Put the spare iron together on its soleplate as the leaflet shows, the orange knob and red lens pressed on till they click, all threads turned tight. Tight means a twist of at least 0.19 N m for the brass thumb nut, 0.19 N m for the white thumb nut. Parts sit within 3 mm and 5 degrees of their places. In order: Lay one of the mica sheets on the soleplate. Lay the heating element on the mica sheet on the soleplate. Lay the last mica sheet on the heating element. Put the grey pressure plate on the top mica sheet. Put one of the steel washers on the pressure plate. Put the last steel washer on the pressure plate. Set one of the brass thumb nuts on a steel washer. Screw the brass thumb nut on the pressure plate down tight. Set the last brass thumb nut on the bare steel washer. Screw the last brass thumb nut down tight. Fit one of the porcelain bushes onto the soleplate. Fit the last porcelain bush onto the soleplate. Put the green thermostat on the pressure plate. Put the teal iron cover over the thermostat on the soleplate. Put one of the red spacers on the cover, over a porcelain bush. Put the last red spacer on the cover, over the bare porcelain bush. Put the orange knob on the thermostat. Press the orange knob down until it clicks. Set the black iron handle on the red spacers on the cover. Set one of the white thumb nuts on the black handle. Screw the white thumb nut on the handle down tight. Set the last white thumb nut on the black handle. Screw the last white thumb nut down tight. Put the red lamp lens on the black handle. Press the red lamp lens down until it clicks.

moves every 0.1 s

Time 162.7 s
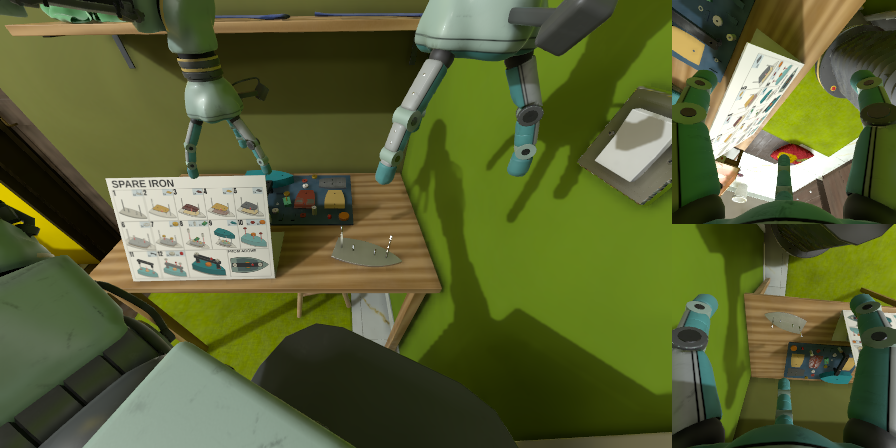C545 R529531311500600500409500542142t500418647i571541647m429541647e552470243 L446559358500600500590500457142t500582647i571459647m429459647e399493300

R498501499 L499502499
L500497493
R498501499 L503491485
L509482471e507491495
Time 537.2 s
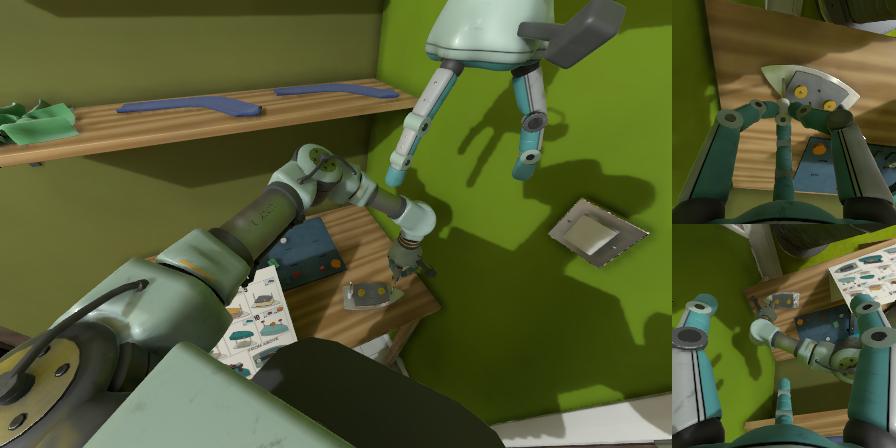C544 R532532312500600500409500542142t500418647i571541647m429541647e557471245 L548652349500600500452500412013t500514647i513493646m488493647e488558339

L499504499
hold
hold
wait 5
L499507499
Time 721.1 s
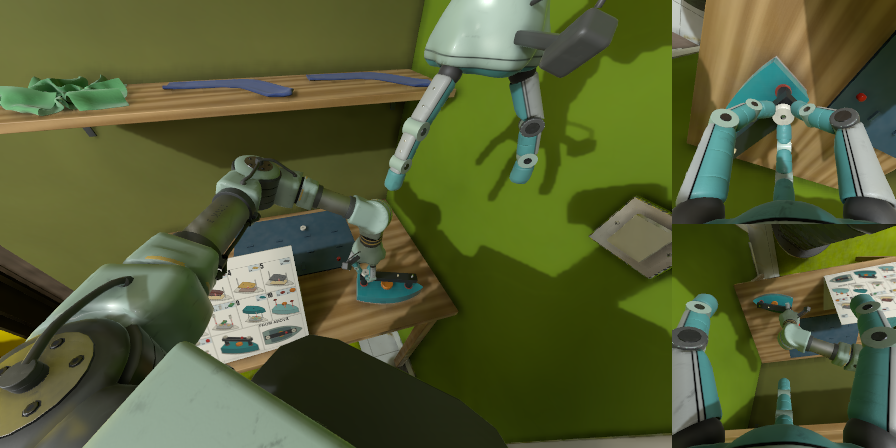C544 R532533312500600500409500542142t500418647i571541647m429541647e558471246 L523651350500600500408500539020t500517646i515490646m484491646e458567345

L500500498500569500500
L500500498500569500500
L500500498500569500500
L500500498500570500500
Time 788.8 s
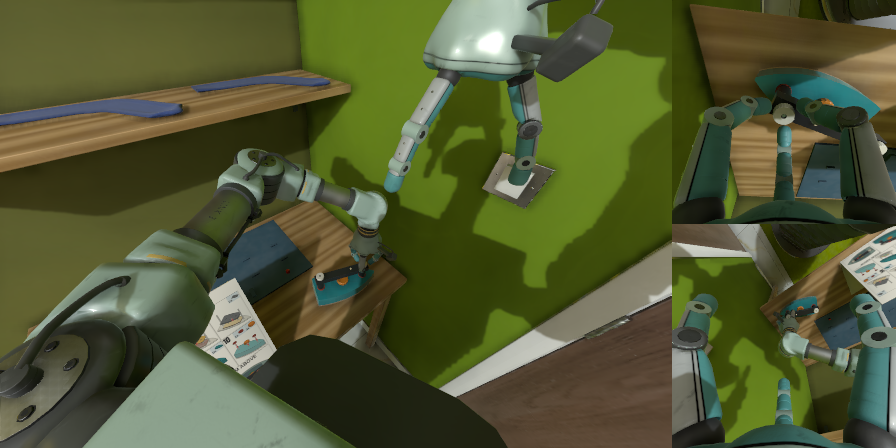C544 R532534312500600500409500542142t500418647i571541647m429541647e558471246 L522651358500600500472500404033t500524647i521488646m479488646e460563345

L501500498
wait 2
Lt500495500i496502500m504502500
hold
Lt500494500i496503500
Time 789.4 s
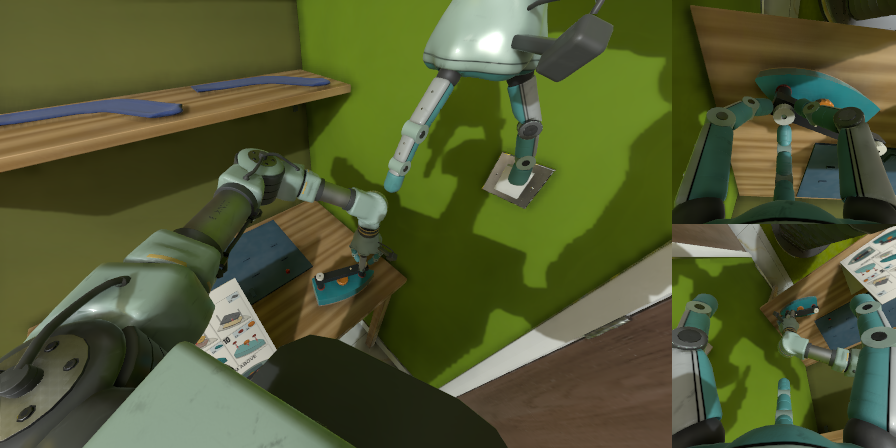C544 R532534312500600500409500542142t500418647i571541647m429541647e558471246 L522651358500600500472500404027t500521647i518489647m481489646e460563345

Lt500496500i496503500m504502500
Lt500499500i499501500m501500500
Lt500496498i495503498m505503498
Lt500493496i492504495m508505495
hold
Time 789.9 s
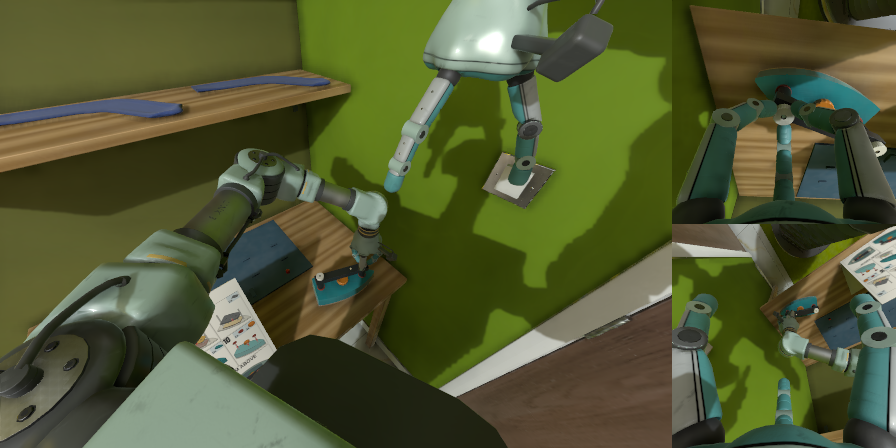C544 R532534312500600500409500542142t500418647i571541647m429541647e558471246 L522651358500600500472500404020t500517646i515491646m483490646e460563345

L500500499500504500500t500493497i492504496m509505496
L500500498500512500500m508505497
L500500498500527500500
L500500499500545500500i493505497
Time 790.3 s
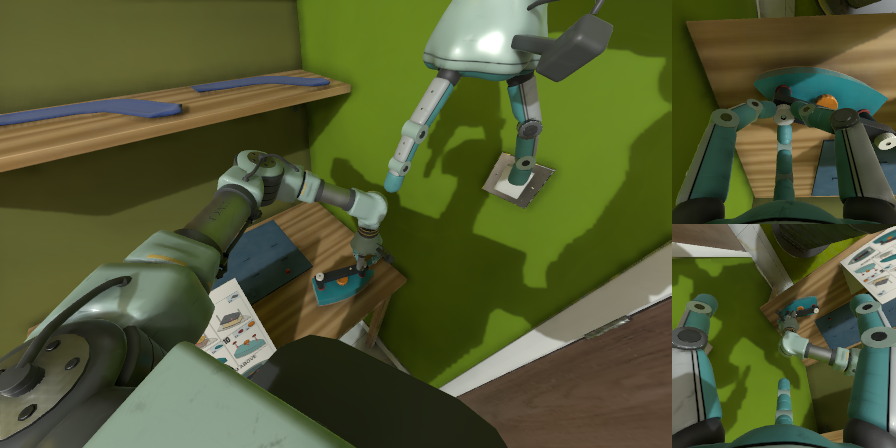C544 R532534312500600500409500542142t500418647i571541647m429541647e558471246 L522651358500600500454500411020t500517646i515490646m483491646e459564345

L500500499500559500500
L500500499500566500500
L501500499500568500500
L501500499500569500500t500492497i492506496m511504496
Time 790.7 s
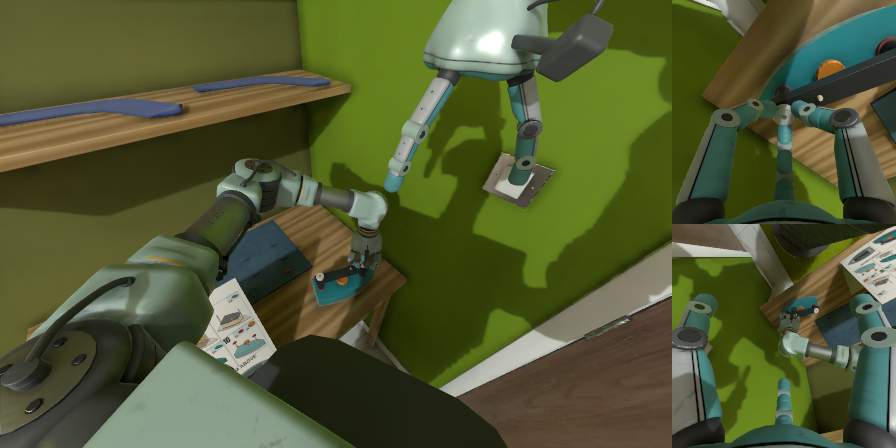C544 R532534312500600500409500542142t500418647i571541647m429541647e558471246 L522651358500600500405499468020t500517646i515491646m483491646e458568345

L501500499500569500500t500491496i491507495m512505494
L501500498500569499500t500490496i490507495m513505494e497508499
L501500498500569499500
L501500498500569500500
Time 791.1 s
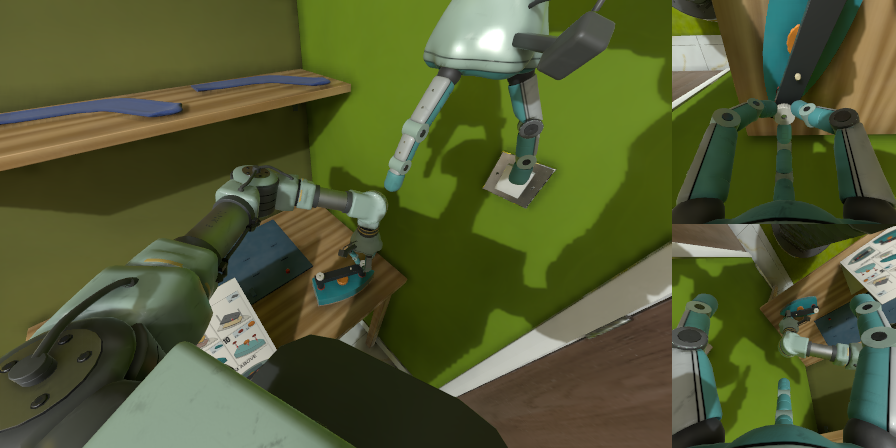C544 R532533312500600500409500542142t500418647i571541647m429541647e558471246 L522651358500600500412500548019t500517647i515492646m484491646e457571344

L501500498501569500500m512506494
L501500498501569500500
L501500498500569500500
L501500498500569500500
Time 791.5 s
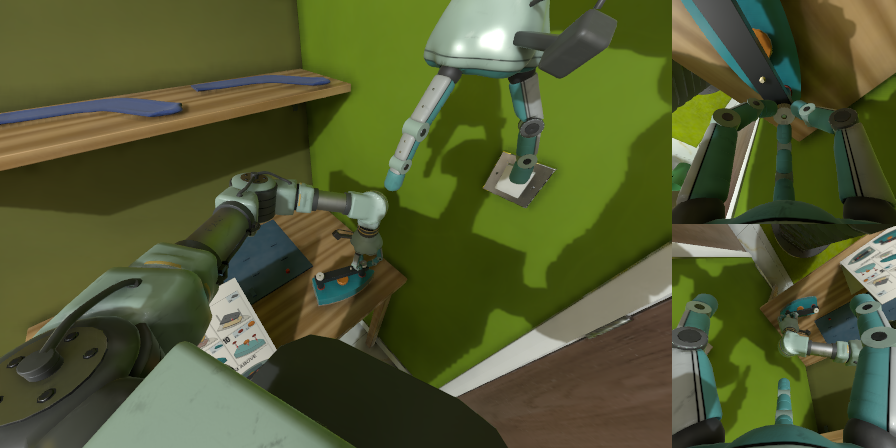C544 R532533312500600500409500542142t500418647i571541647m429541647e558471246 L522651358500600500476500597019t500517647i515492646m484491646e456575344

L501500498500569500500
L501500498500569500500
L501500497500569500500
L501500497500569500500
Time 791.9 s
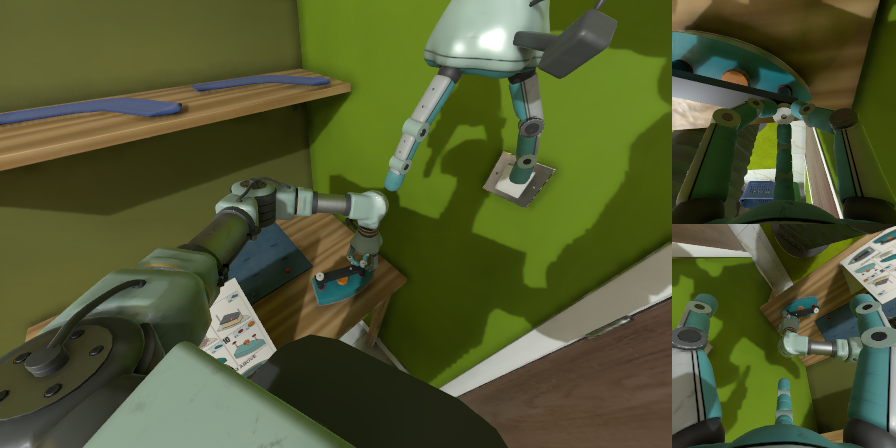C544 R532533312500600500409500542142t500418647i571541647m429541647e558471245 L522651358500600500555500584019t500517647i515492646m484491646e455578343

L501500497500569500500
L500500498500568500500
L500500498500556500500
L500500498500535500500
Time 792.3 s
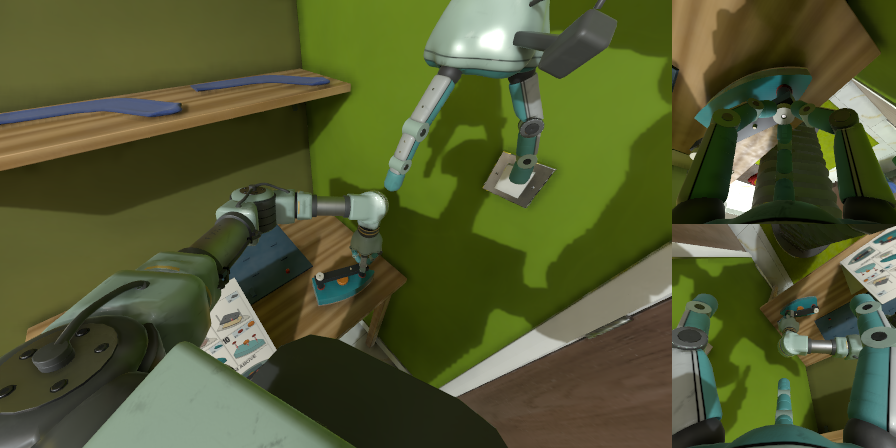C544 R532533312500600500409500542142t500418647i571541647m429541647e558471245 L522651358500600500597500524019t500517647i515491646m484492646e455582342

hold
hold
hold
Lt500490495i490508494m512505494
L500500498500498500500t500495498i495504498m506502498
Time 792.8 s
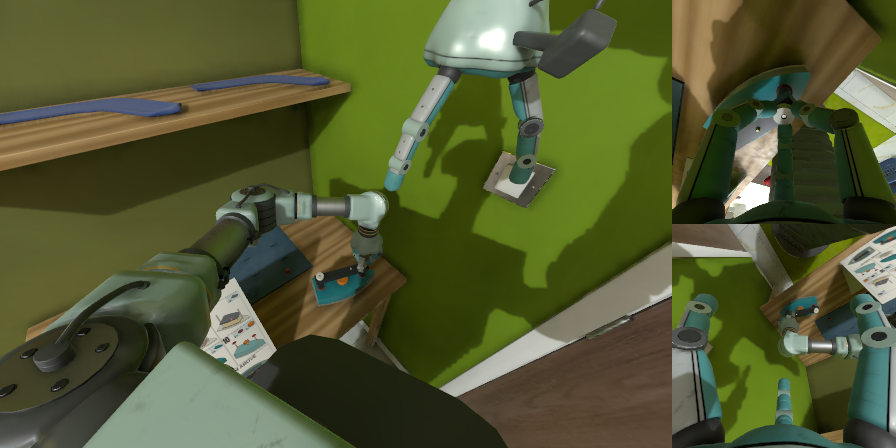C544 R532533312500600500409500542142t500418647i571541647m429541647e558471245 L522651358500600500598500517019t500517647i515491646m484492646e454582342

L500500498500496500500t500500501i499500500m501500500
L500500498500495500500t500502500i501499500m499499500
L500500498500496500500t500503500i502499500m498499500
L500500499t500503499i503498499m497498499
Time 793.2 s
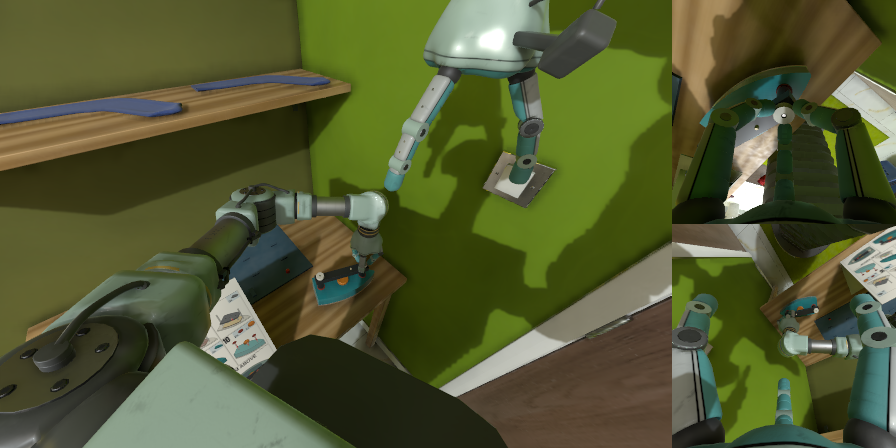C544 R532533312500600500409500542142t500418647i571541647m429541647e558471246 L522651358500600500597500522024t500520647i517490647m482491646e455582342

Lt500505500i504497500m496497500
L500499499500487500500t500504500m498498500e502493502
L500500499500465500500m499498501
L500500499500443500500i501500500
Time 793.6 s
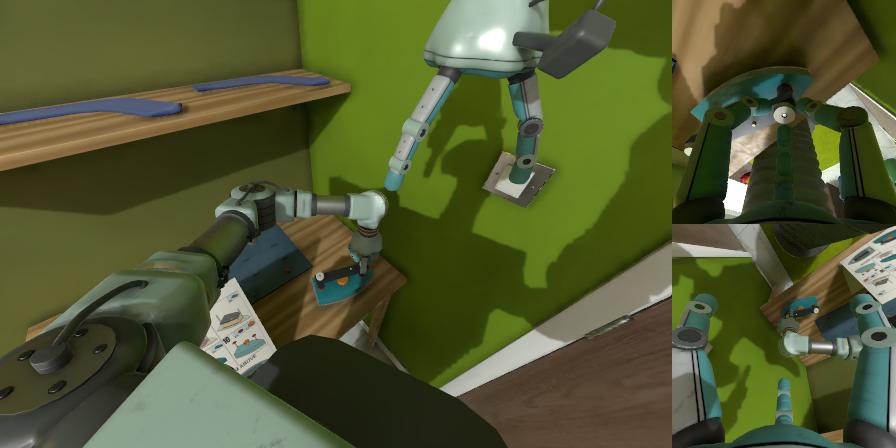C544 R532533312500600500409500542142t500418647i571541647m429541647e558471246 L522651358500600500590500544032t500525647i520488647m479488646e454581342

L501500499500432500500
L501500499500429500500
L501500499500429500500
L500500499500429500500
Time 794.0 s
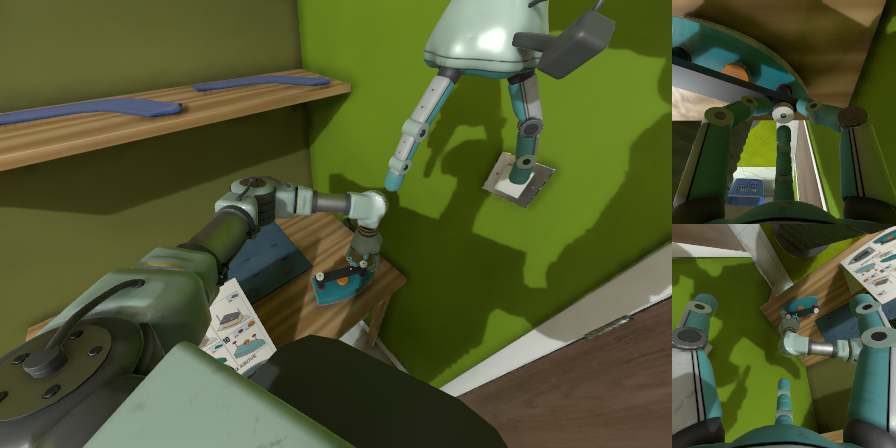C544 R532533312500600500409500542142t500418647i571541647m429541647e558471246 L522651358501600500527500596033t500525647i521488647m479488647e455578343

L500501498500429501500
L500500499500428501500
L501500498500428501500
L500501499500428500500
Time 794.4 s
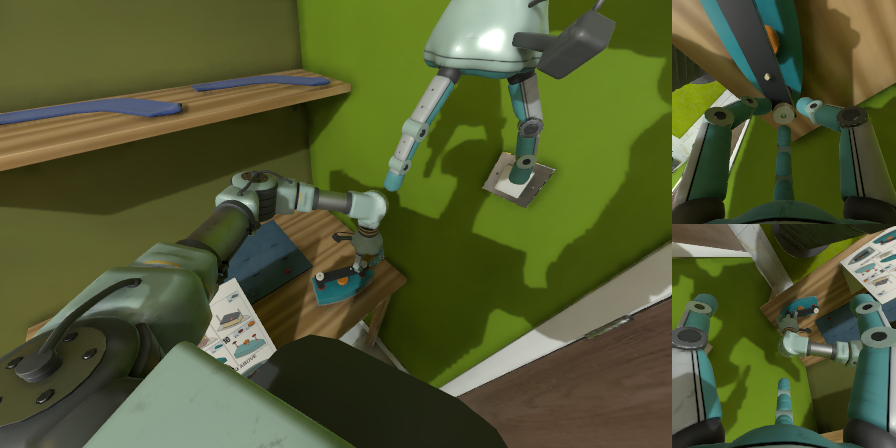C544 R532533312500600500409500542142t500418647i571541647m429541647e558471246 L522651358500600500445500583033t500525647i521488647m479488647e456574344

L500501498500429500500
L500502499500441500500
L500501499500464500500
hold
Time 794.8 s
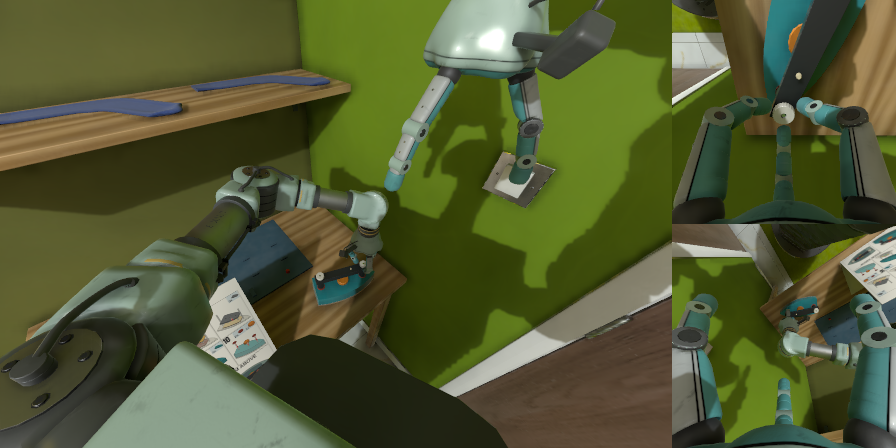C544 R532533312500600500409500542142t500418647i571541647m429541647e558471246 L522651358500600500406500535033t500525647i521488647m479488647e457572344

hold
hold
Lt500495500i497502500m504503500
Lt500494500i496503500m505503500
Lt500494500m505503500
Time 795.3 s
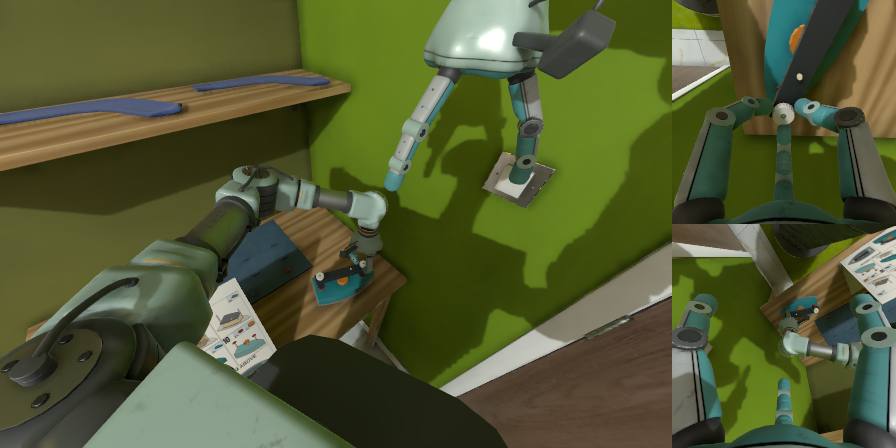C544 R532533312500600500409500542142t500418647i571541647m429541647e558471246 L522651358500600500406500534026t500521647i519489647m482490647e456572345

Lt500495500i496502500m504502500
Lt500496498i496502498m505503498
Lt500490494i487507493m513508492
L501500498500502500500t500484491i480511488m520512487
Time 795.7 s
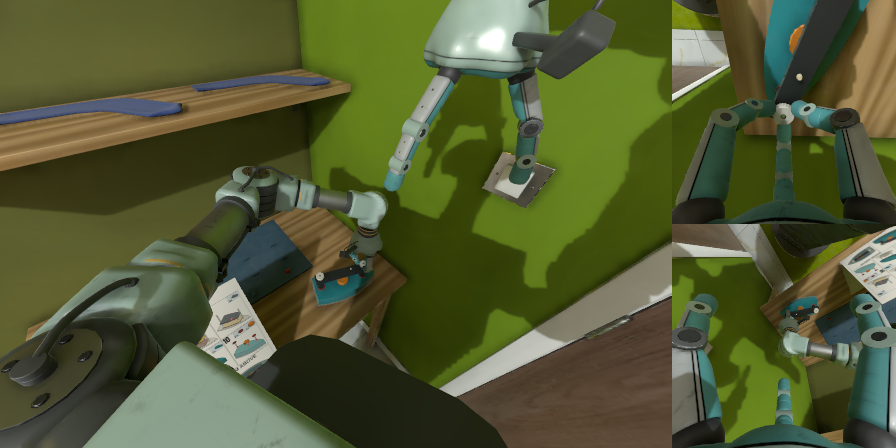C544 R532533312500600500409500542142t500418647i571541647m429541647e558471246 L522651358500600500406500534019t500517646i516491646m485491646e456572344

L501500498500512500500t500484492i480512488m521512487
L501499498500525500500t500484492i480512488m521512487e502499500
L500499498501534500500
L501499499501535500500m523510486
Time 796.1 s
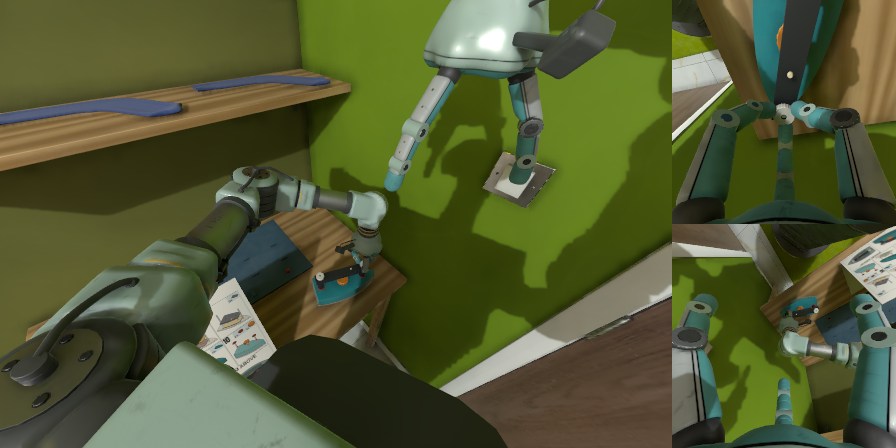C544 R532533312500600500409500542142t500418647i571541647m429541647e558471246 L522651358500600500419500559018t500517646i514490645m484493646e456572344

L501500499500525500500i482514487
L501499499500513500500
hold
hold
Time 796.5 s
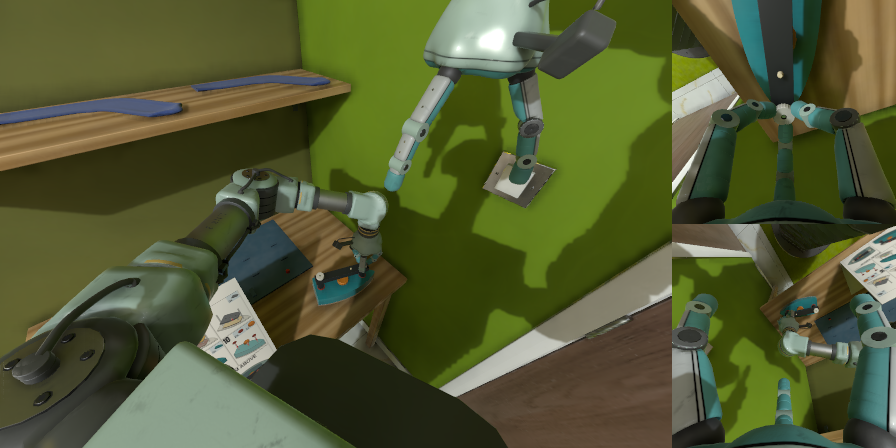C544 R532533312500600500409500542142t500418647i571541647m429541647e558471246 L522651358500600500430500572018t500517646i514490645m484493646e456573344

hold
hold
L501499499500511500500t500483491i483515488m524508486
L500499499500520500500
L500500499500520500500
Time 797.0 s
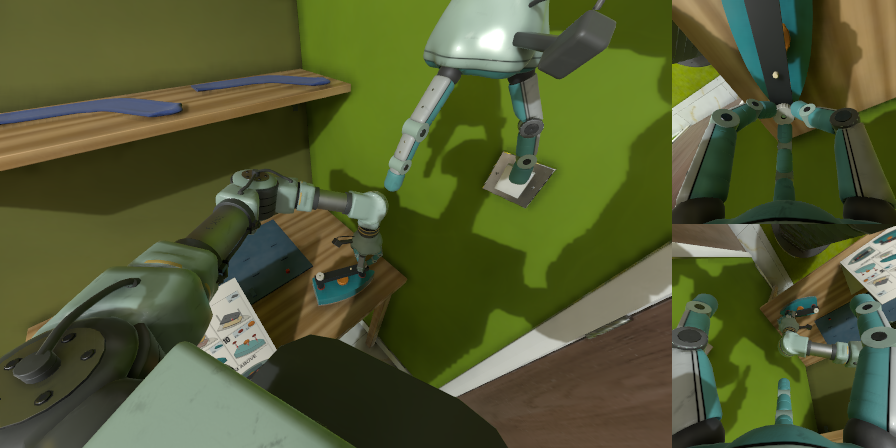C544 R532533312500600500409500542142t500418647i571541647m429541647e558471246 L522651358500600500440500580018t500517646i515491646m484492646e456573344

hold
hold
hold
hold
L501499498500508500500
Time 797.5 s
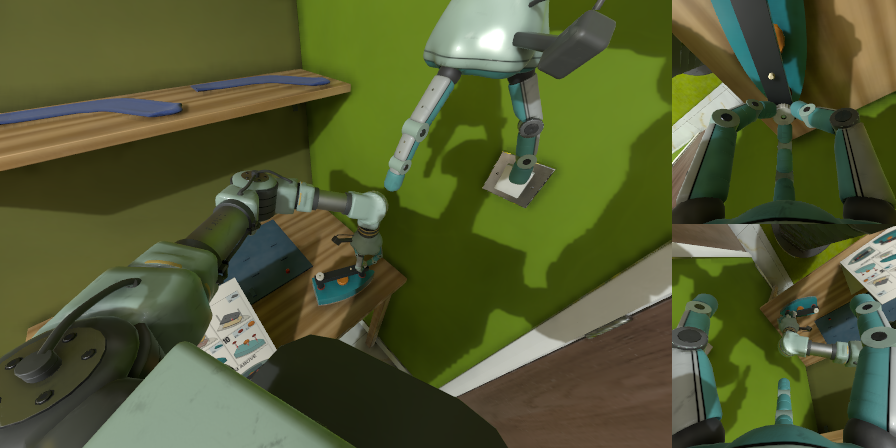C544 R532533312500600500409500542142t500418647i571541647m429541647e558471246 L522651358500600500445500584018t500517646i515491645m484492646e456574344

L501499498500516500500i483516488m524508486
L501499498500522500500
L501499498500522500500
L500499498501516500500
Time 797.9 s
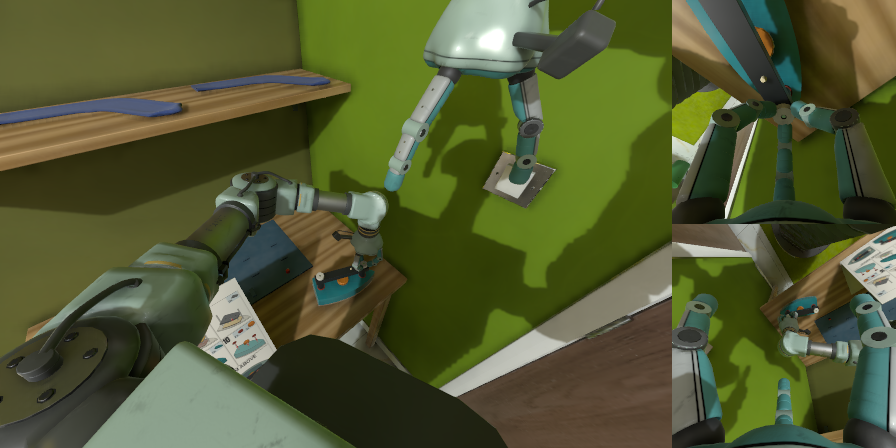C544 R532533312500600500409500542142t500418647i571541647m429541647e558471246 L522651358500600500466500594019t500517646i515491646m484492646e456575344

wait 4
Lt499483492i483517488m525507486
hold
L500498499
hold
hold
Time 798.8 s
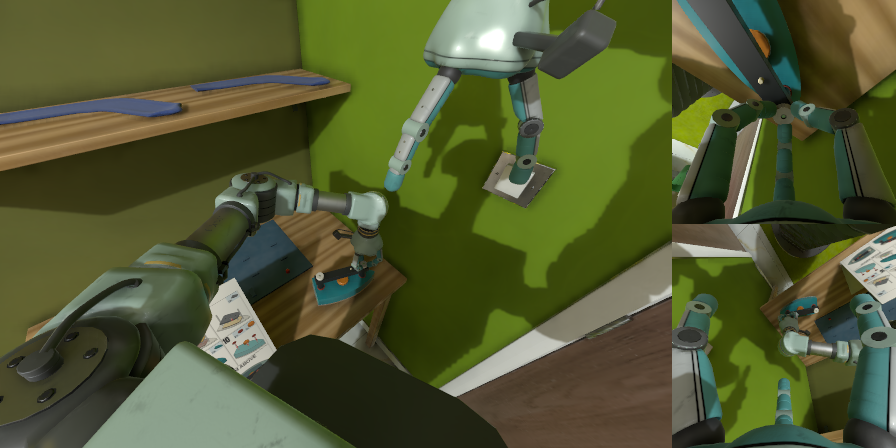C544 R532533312500600500409500542142t500418647i571541647m429541647e558471245 L522651358500600500470500595019t500517646i515491646m484492646e455575344

L500498499500512500500t499483491i483518487m525507486
L500498499500522500500
L500499499500522500500
hold
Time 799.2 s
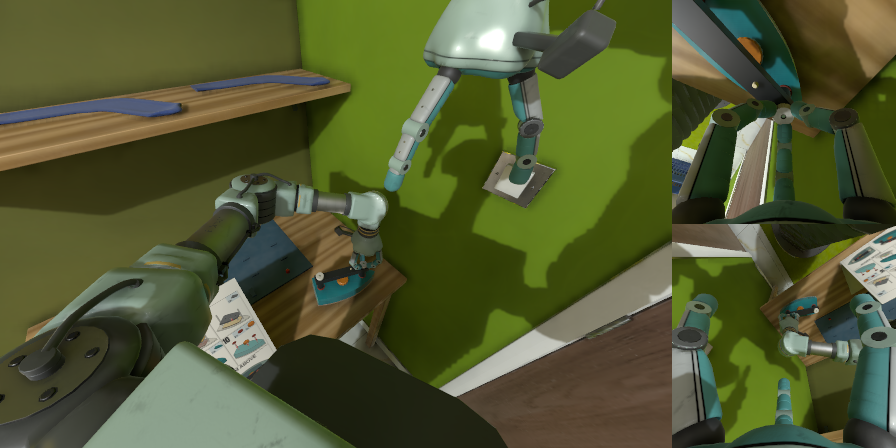C544 R532533312500600500409500542142t500418647i571541647m429541647e558471245 L522651358500600500489500599019t500517646i515491646m484492646e455576343

hold
hold
hold
L500499499500508500500t499484492m526506486
L500499499500513500500
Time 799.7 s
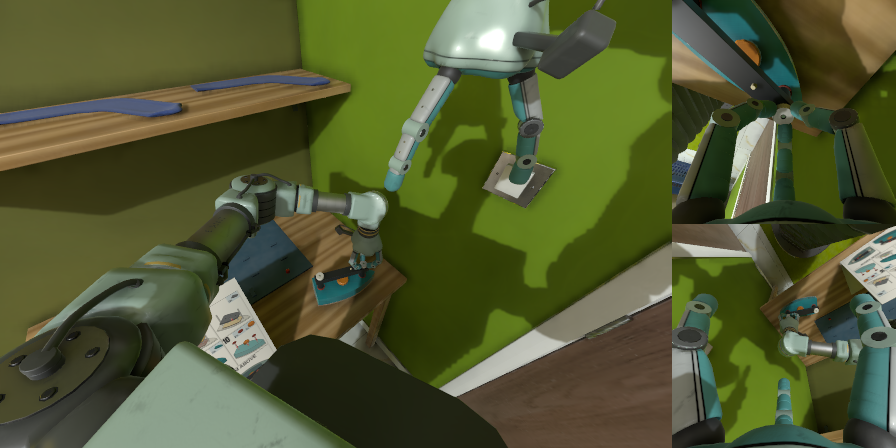C544 R532533312500600500409500542142t500418647i571541647m429541647e558471246 L522651358500600500494500600019t500517646i515491646m484492646e455576344

L500499498500513500500
L500499498
hold
Lt499486492i481514487m527505485
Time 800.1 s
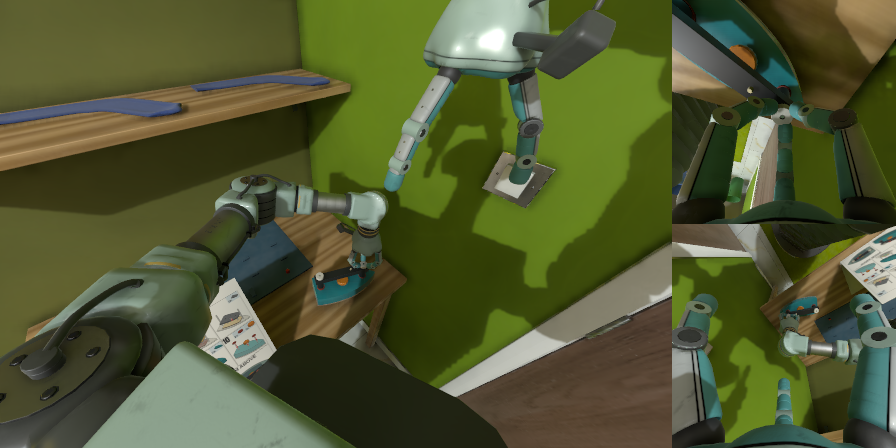C544 R532533312500600500409500542142t500418647i571541647m429541647e558471245 L522651358500600500503500600018t500516646i517494646m484492646e455576343

hold
L500499498500502500500
L500499499500508500500t499486493i480513487
L500499499500513500500
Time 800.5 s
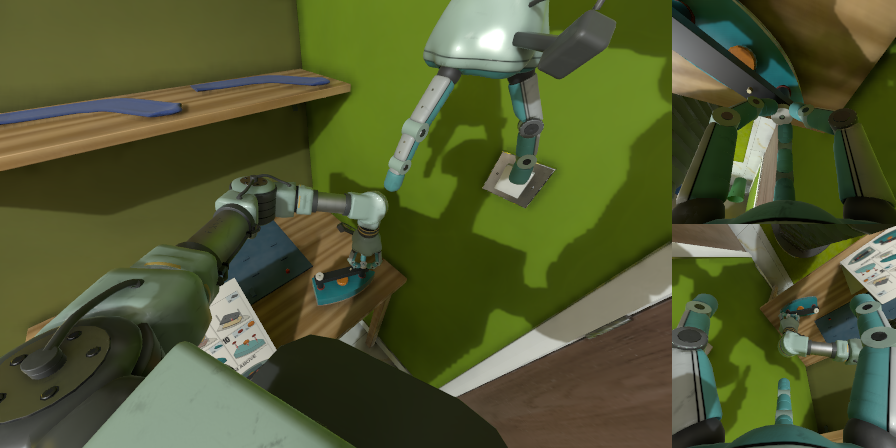C544 R532533312500600500409500542142t500418647i571541647m429541647e558471245 L522651358500600500507500600018t500515645i516493646m484492646e455577343

L500499499501512500500
hold
Lt499487493i480515486m528503485
L500499498500501500500
Lt499487493m529502484
L500499498500502500500
